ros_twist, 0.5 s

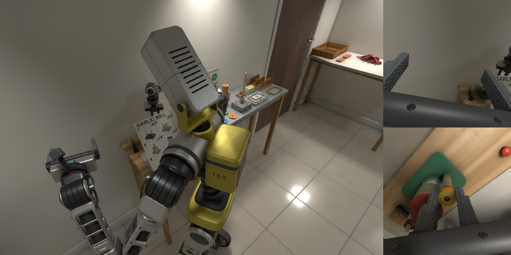R 487 -361 135, 0 0 -100, -85 -52 0, 26. L 396 219 439, 79 -62 -7, -62 -78 -8, 110. Base. Camera -168 489 898, 33 -70 -63, -91 -41 -3

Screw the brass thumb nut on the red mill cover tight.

right_twist: {linear: {x: -0.001, y: 0.000, z: 0.001}, angular: {x: 0.00, y: 0.00, z: -1.43}}
right_gripper: {position: 0.012}
left_twist: {linear: {x: 0.000, y: 0.000, z: 0.000}, angular: {x: 0.00, y: 0.00, z: 0.00}}
left_gripper: {position: 0.110}
cmd_vel: {linear: {x: 0.000, y: 0.000}, angular: {z: 0.000}}
